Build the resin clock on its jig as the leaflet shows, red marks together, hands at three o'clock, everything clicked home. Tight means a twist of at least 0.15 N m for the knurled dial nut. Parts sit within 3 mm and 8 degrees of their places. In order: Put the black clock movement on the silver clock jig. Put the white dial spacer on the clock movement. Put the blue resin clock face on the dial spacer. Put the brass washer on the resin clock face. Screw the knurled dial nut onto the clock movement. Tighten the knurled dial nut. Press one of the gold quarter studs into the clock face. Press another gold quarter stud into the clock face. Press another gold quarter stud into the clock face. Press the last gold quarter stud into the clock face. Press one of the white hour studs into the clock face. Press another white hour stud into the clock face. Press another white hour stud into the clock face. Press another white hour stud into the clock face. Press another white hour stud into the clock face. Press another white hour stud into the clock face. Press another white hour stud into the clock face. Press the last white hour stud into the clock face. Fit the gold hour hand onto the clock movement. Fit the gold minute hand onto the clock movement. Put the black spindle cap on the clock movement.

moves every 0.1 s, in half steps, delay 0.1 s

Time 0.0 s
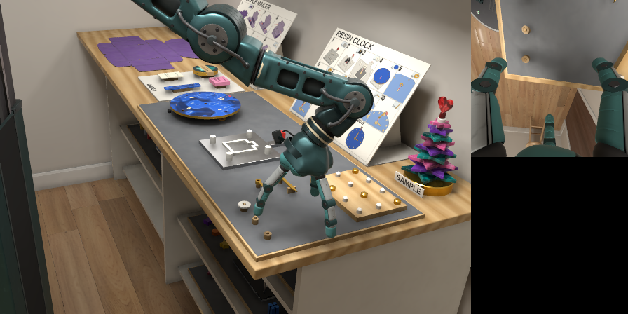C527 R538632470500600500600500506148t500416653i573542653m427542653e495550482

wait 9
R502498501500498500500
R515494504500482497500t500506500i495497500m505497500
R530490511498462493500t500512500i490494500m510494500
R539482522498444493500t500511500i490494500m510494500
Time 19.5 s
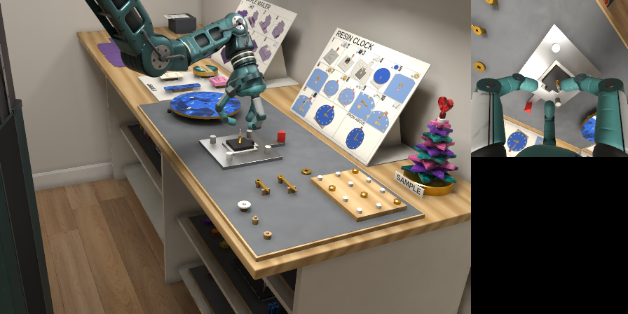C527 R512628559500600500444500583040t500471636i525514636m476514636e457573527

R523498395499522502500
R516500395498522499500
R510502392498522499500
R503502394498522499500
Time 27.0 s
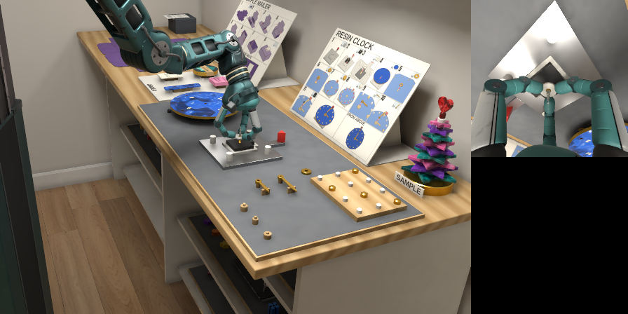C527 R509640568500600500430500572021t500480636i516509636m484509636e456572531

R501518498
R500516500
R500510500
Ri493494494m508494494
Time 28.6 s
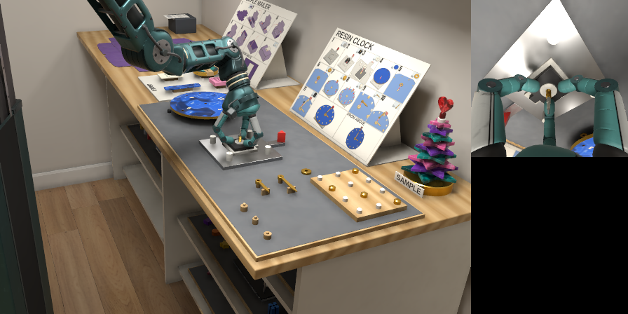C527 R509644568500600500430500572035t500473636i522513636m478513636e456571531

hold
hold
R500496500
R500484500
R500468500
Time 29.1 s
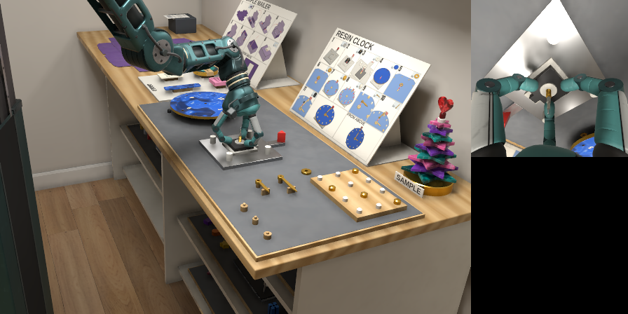C527 R509643568500600500430500572040t500472636i525514636m476514637e456571531

R500452500
R500446500
R498452499
R498464499
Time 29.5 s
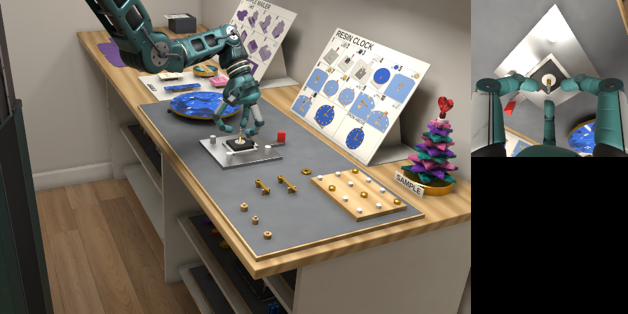C527 R509633569500600500430500572040t500472636i525514636m476514637e455572530

R500480500
hold
hold
hold
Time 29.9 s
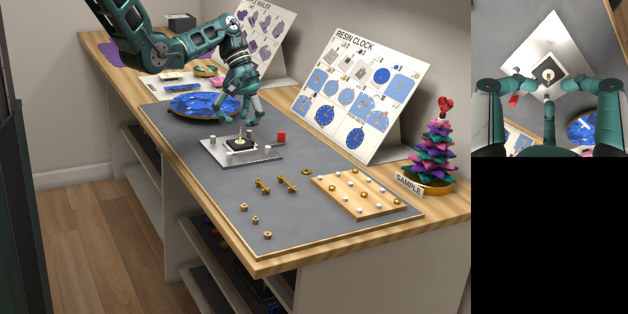C527 R509629568500600500430500572040t500472636i525514636m476514637e455572530

Rt500498502i502501502m498501502
Rt500486511i512507511m488507511
Rt500469517i530517517m470517517
Rt500458514i540523514m460523514
Rt500461506i536521505m464521505
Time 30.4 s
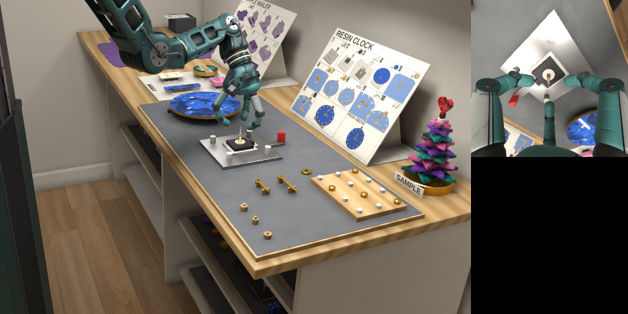C527 R509629568500600500430500572067t500458647i536521647m464521647e455572530

Rt500474500i522513499m477513499
Rt500486498
Rt500494499
hold
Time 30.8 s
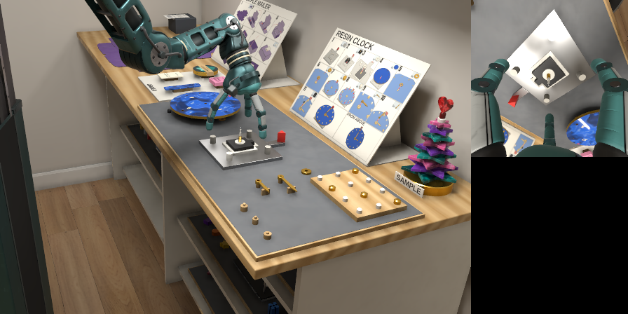C527 R509629568500600500430500572148t500417653i572542652m427542653e455572530

hold
R498490519497486487500t500511500i495497500m505497500
R493476541496470476500t500513500i490494500m510494500
R484460561495458465500t500511500i490494500m510494500
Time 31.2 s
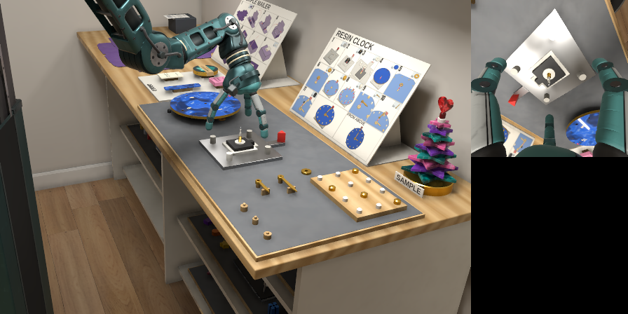C527 R509628571505600499426505567143t500421653i570540653m430541653e452573531

R476448574494452457500t500507500i490494500m509495500
R468440577495450455500t500505500i490494500m509495500
R464434576496452458500t500505500i490494500m509495500
R457434568494456459500t500505500i490494500m509495500
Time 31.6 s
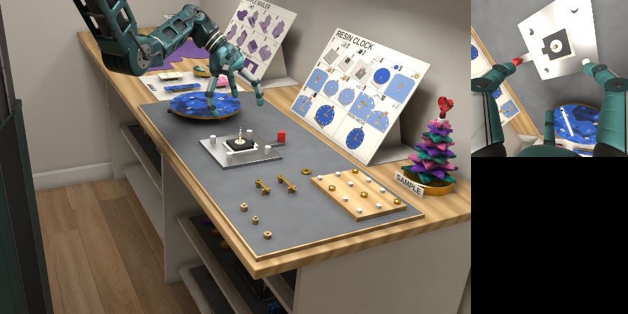C527 R505618585532595501413528541120t500431653i558534653m440534653e444575532

R454432563496460461500t500506500i490494500m509495500
R448432558498462462500t500507500i490494500m510494500
R444430553499464463500t500508500i490494500m510494500
R441430547501466464500t500509500i490494500m510494500
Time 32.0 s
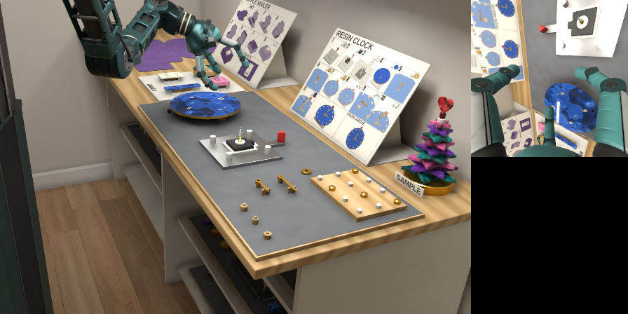C527 R495601600558580514419557510094t500439653i545526653m453527653e433577530

R437430542499468466500t500509500i490494500m510494500
R434430537499468466500t500508500i490494500m510494500
R431430534501470467500t500509500i489494500m511494500
R429432527502472468500t500512500i489494500m511494500
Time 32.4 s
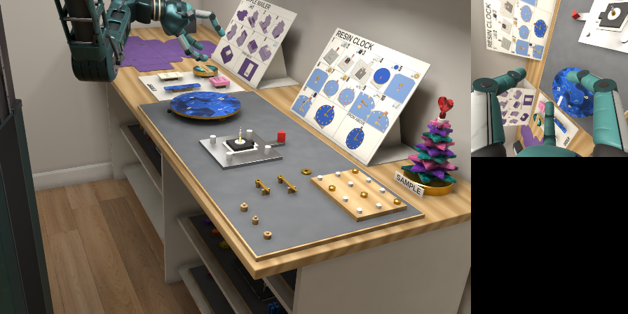C527 R483587608571566527433574494073t500449653i535520653m463521653e428579528

R427430520504474467500t500512500i489494500m511494500
R425432516504476467500t500513500i494496500m511493500
R426432512504478470500t500513500i495497500m505497500
R432440507504480473500t500513500i497498500m505497500
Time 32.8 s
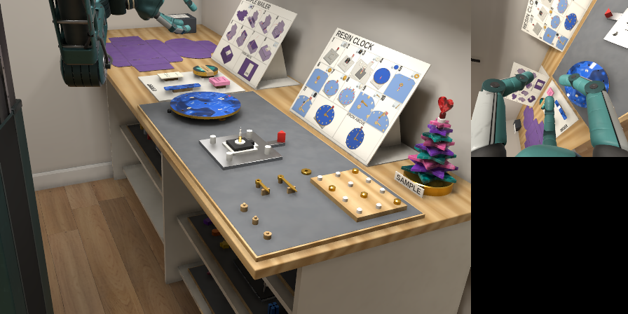C527 R467571614577547542455588485044t500463653i523513653m476514653e422580524

R443450503503484477500t500502499i496498499m504498499
R460466501503490484500t500504498i492495497m509495497
R477480499502494491500t500505500i499500500m501499500
R490490500501496496500t500506499i496498499m504498498
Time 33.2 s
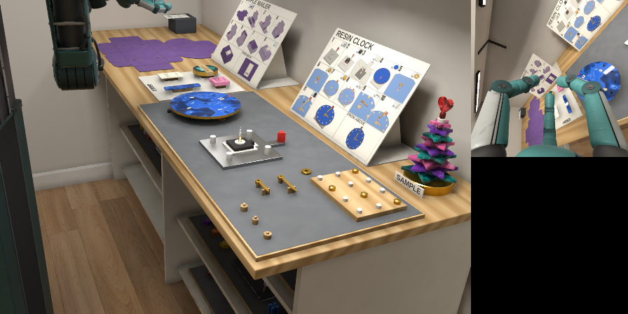C527 R455560615579533552472595483030t500472652i518510652m482511652e420581522

Rt500508498i494496497m507496497
Rt500499500i502501500m498501500
Rt500499501i504503502m495503502
hold
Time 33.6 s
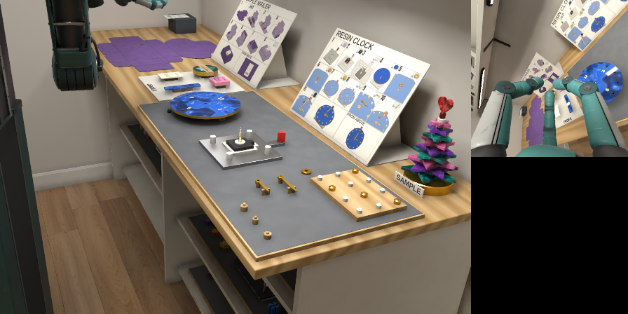C527 R454559615578531554475595483017t500480651i513508650m487507650e419581521

R500504500
R500512500e500512500
R500520500e500522500
R500528500e499530502
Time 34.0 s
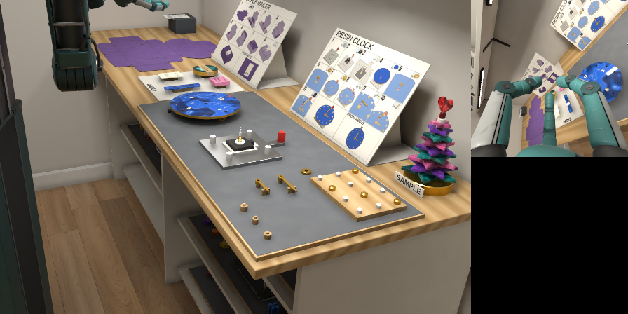C527 R454560615578531554475595483028t500477652i519511653m481511652e419582521

R500534500e499536502
R500542500e500542500
R500548500e501544498
R501554498e501544496
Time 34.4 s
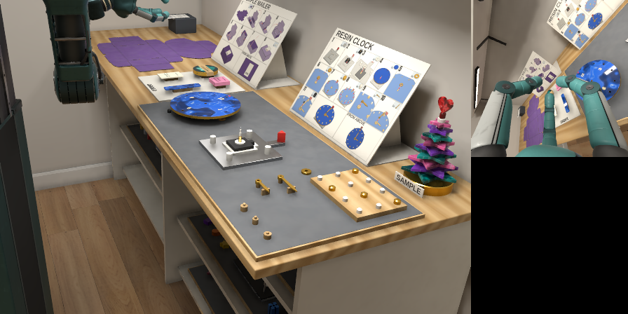C527 R454567615578531554475595483028t500477652i519511653m480511653e419590521

R501550498e501542498
R500542500e500540500
R500538500e499540502
R500540500e499542502
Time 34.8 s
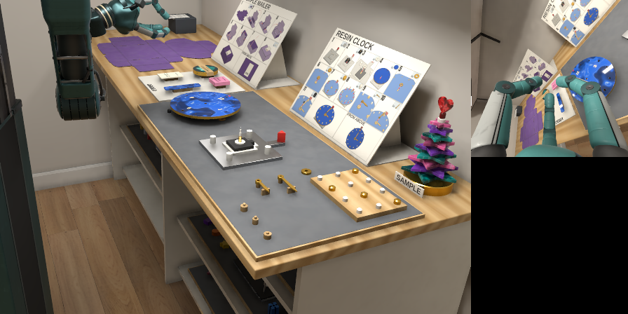C527 R454578615578531554475595483028t500477652i519511653m480511653e420599520

R500542500e500544500
R500544500e500544500
R500542500e499542502
R500542500e500542500
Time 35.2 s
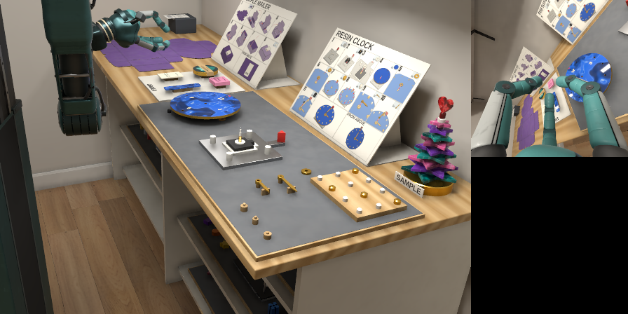C527 R454587615578531554475595483028t500477652i519511653m480511653e420608520

R500540500e500542500
R500544500e500542500
R500542500e500542500
R500540500e500542500
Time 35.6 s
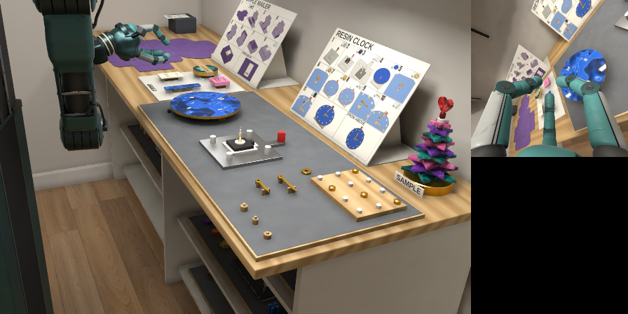C527 R454598615578531554475595483028t500477652i519511653m480511653e420619520

R500542500e500542500
R500542500e500542500
R500542500e500542500
R500540500e500542500
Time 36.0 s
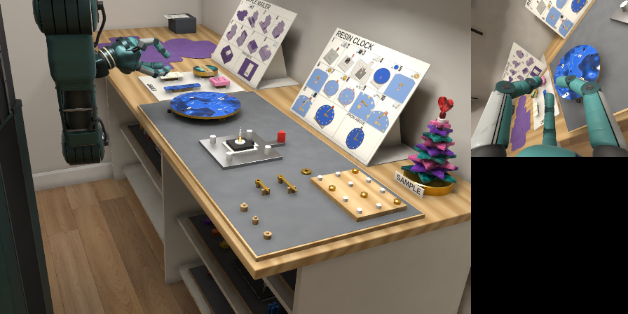C527 R454605615578531554475595483028t500477652i519511653m480511653e420626520

R500542500e500542500
R500542500e500542500
R500542497e500542500
R500540497e500542500
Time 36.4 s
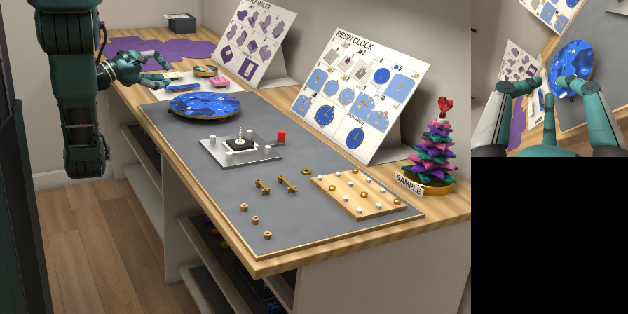C527 R454616615578531554475595483028t500477652i519511653m480511653e420637520

R500542500e500542500
R500542500e499542502
R500542500e499542502
R500540500e499542502
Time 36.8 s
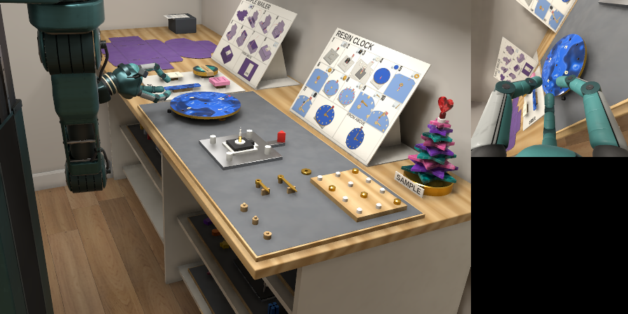C527 R454625615578531554475595483028t500477652i519511653m480511653e419646520

R500540500e499542502
R500538500e499542502
R500534500e499540504
R500526500e499536504
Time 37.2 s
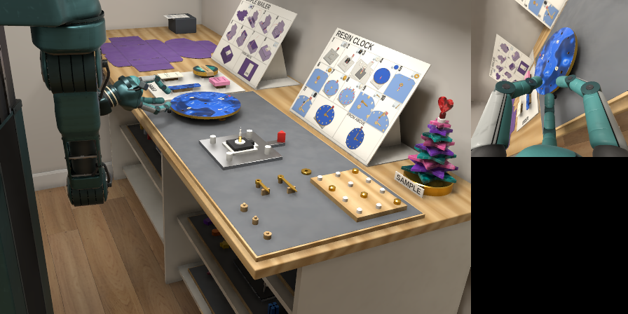C527 R454632615578531554475595482028t500477652i519511653m480511653e419653521

R500518500e500524503
R500510500
hold
hold
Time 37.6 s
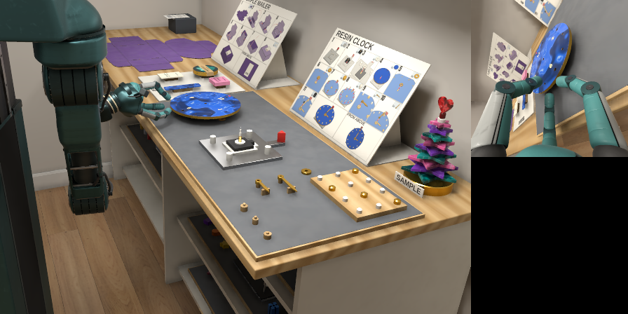C527 R454636615578531554475595483028t500477652i519511653m480511653e419658521

hold
R500514500
R500522500
R501518498
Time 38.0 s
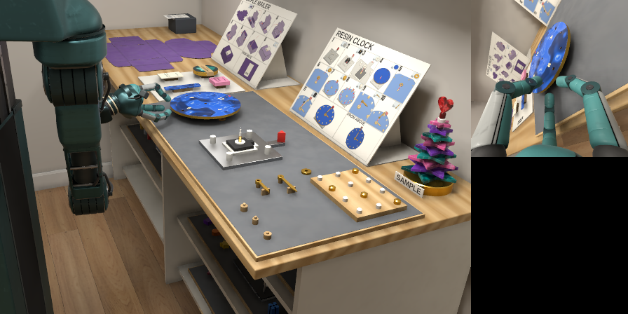C527 R454639615578531554475595483028t500477652i519511653m480511653e419659520

hold
hold
hold
hold
R512510510
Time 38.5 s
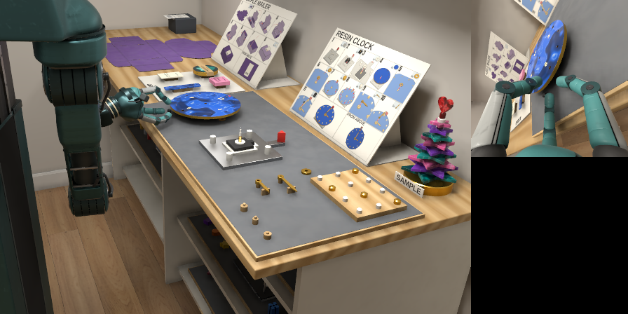C527 R454639615578531554475595483028t500477652i519511653m480511653e420659520

R526520519
R535520523
R538512526
R538504526
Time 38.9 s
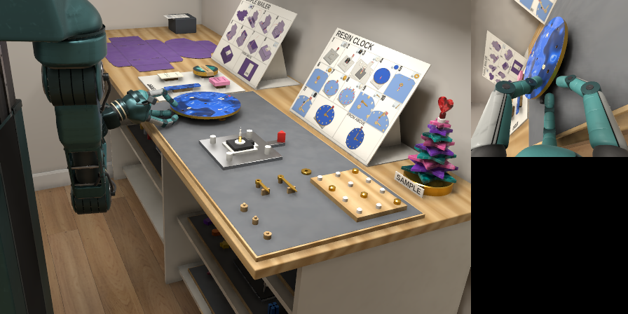C527 R460643620578531554475595482028t500477652i519511653m480511653e421658522

R535500523
R520500514
hold
R500500500
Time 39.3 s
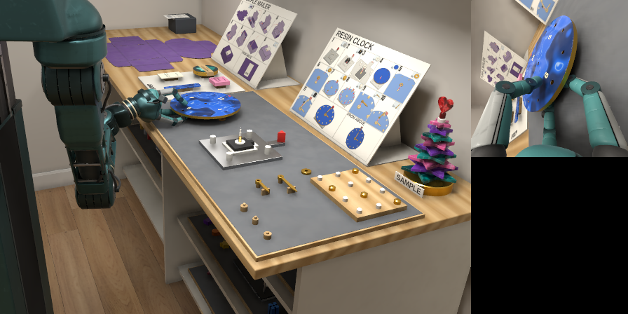C527 R465643623578531554475595482028t500477652i519511653m480511653e423657525

hold
Rt500502500i497498500m503499500
Rt500505500i495497500m504497500
hold
Rt500505500i495497500m505497500
Rt500505500i495497500m505497500
